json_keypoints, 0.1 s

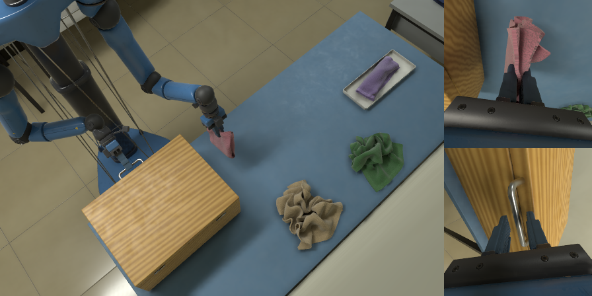R 394 -46 1006, 83 0 -56, 56 0 83, 30. L 527 338 1011, 28 0 -96, -1 100 0, 12. Base. Camera 1174 -62 2425, -37 23 -90, 64 77 -7
{"right": {"points": [294.5, -46.0, 1073.7, 379.8, -46.0, 985.6, 407.9, -46.1, 1027.1]}, "left": {"points": [494.0, 337.6, 1126.6, 527.2, 353.4, 1011.3, 527.5, 321.8, 1011.4]}, "base": [0.0, 0.0, 0.000]}

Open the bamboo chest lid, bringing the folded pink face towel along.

{"right": {"points": [297.4, -45.8, 1071.2, 383.3, -45.8, 984.1, 410.2, -45.8, 1023.9]}, "left": {"points": [494.0, 336.9, 1126.7, 527.3, 350.7, 1011.5, 527.6, 324.2, 1011.4]}, "base": [0.0, -0.1, 0.000]}
